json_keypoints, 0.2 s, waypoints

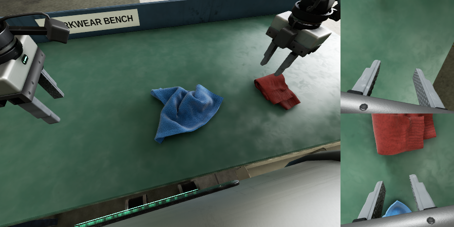R 376 -394 350, 0 -1 -100, -97 -23 0, 42. L 343 171 392, 0 1 -100, -100 -1 0, 56. Base. Head -14 57. Camera 108 -17 641, 52 -13 -84, -25 -97 0
{"right": {"points": [375.3, -393.5, 469.6, 405.5, -387.2, 349.6, 345.5, -401.6, 349.6]}, "left": {"points": [343.4, 169.7, 511.8, 305.3, 170.5, 391.8, 381.1, 171.0, 391.7]}, "base": [0.0, 0.0, 0.000], "head": [-0.251, 0.998]}

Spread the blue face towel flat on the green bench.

{"right": {"points": [378.0, -342.9, 459.6, 406.3, -330.7, 339.6, 350.2, -356.3, 339.6]}, "left": {"points": [325.3, 93.0, 481.7, 286.9, 92.8, 362.4, 359.7, 93.7, 361.1]}}
